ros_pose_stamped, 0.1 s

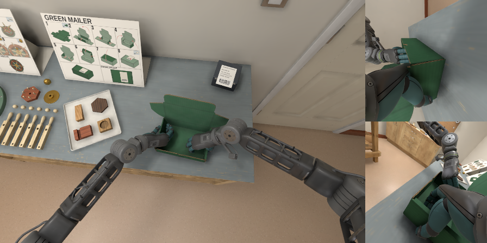R 385 -77 837, -6 -1 -100, 2 100 -2, 53, tips 16 8 124, 21 77 125, 4 75 123, -12 74 122. L 476 86 855, 82 -11 -57, 22 97 13, 21, tips 15 -30 125, 21 -67 127, 4 -65 126, -13 -65 122. Base. Head 0 69. Camera 216 -1 1617, 36 0 -93, 0 -100 0
right_pose: {position: {x: 0.3849, y: -0.0771, z: 0.8365}, orientation: {x: -0.011, y: -0.999, z: 0.007, w: 0.030}}
right_gripper: {position: 0.0534}
right_thumb: {thumb_x: 0.0158, thumb_y: 0.0077, thumb_z: 0.1241}
right_index: {index_x: 0.0214, index_y: 0.0769, index_z: 0.1245}
right_middle: {middle_x: 0.0044, middle_y: 0.0753, middle_z: 0.1234}
right_ring: {ring_x: -0.0124, ring_y: 0.0736, ring_z: 0.1218}
left_pose: {position: {x: 0.4764, y: 0.0865, z: 0.8547}, orientation: {x: 0.128, y: 0.876, z: 0.004, w: 0.466}}
left_gripper: {position: 0.0207}
left_thumb: {thumb_x: 0.0149, thumb_y: -0.0303, thumb_z: 0.1251}
left_index: {index_x: 0.0212, index_y: -0.0668, index_z: 0.1273}
left_middle: {middle_x: 0.0036, middle_y: -0.0651, middle_z: 0.1256}
left_ring: {ring_x: -0.0127, ring_y: -0.0650, ring_z: 0.1216}
base: {forward: 0.0000, left: 0.0000, turn_left: 0.000}
head: {pan: -0.001, tilt: 1.200}

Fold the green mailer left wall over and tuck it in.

right_pose: {position: {x: 0.3827, y: -0.0805, z: 0.8221}, orientation: {x: -0.013, y: -0.999, z: 0.026, w: 0.033}}
right_gripper: {position: 0.0510}
right_thumb: {thumb_x: 0.0150, thumb_y: 0.0127, thumb_z: 0.1242}
right_index: {index_x: 0.0205, index_y: 0.0773, index_z: 0.1254}
right_middle: {middle_x: 0.0035, middle_y: 0.0783, middle_z: 0.1252}
right_ring: {ring_x: -0.0125, ring_y: 0.0734, ring_z: 0.1217}
left_pose: {position: {x: 0.4786, y: 0.0916, z: 0.8499}, orientation: {x: 0.132, y: 0.871, z: 0.013, w: 0.472}}
left_gripper: {position: 0.0059}
left_thumb: {thumb_x: 0.0147, thumb_y: -0.0296, thumb_z: 0.1250}
left_index: {index_x: 0.0211, index_y: -0.0584, index_z: 0.1258}
left_middle: {middle_x: 0.0044, middle_y: -0.0656, middle_z: 0.1249}
left_ring: {ring_x: -0.0127, ring_y: -0.0649, ring_z: 0.1216}
head: {pan: 0.002, tilt: 1.199}
